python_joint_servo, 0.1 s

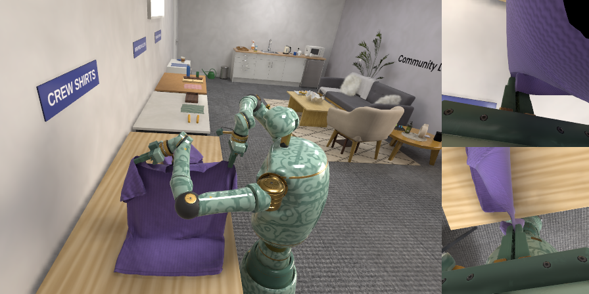R joints 141 -8 -82 94 155 -103 108, 272 135 1205, 14 9 -99, 49 -87 -1, 3. L joints 98 47 -70 107 73 -120 -68, 624 315 1206, 79 41 -45, -45 89 2, 3. Torso joints 312. Base. Camera -2 1045 1781, 30 -83 -46, -92 -38 9
right.servo_j([2.456, -0.146, -1.425, 1.636, 2.700, -1.796, 1.886])
right.gripper.move(0.003)
left.servo_j([1.712, 0.826, -1.218, 1.876, 1.271, -2.098, -1.194])
left.gripper.move(0.003)
torso.move(0.312)
base.move(0.000, 0.000, 0.000)

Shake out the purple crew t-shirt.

right.servo_j([2.398, -0.070, -1.462, 1.755, 2.634, -1.752, 1.889])
right.gripper.move(0.000)
left.servo_j([1.674, 0.760, -1.247, 1.836, 1.218, -2.073, -1.170])
left.gripper.move(0.001)
